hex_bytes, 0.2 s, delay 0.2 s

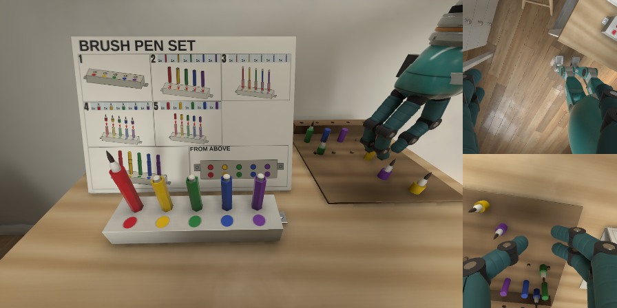R 271 162 241, -1 100 1, -98 0 -22, 26, tips 0 -22 145, 12 21 146, -12 22 147. L -410 -141 -46, 1 100 0, 91 -1 41, 126, tips 0 75 145, 12 -74 147, -12 -74 147. Base. Head -24 37. Camera 277, 0 60 80, 100 0 0

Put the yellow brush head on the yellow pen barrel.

8EA65088D802807679CB2800800800800800800800800800800800800800800800000800800800800800800800800800800800800800800
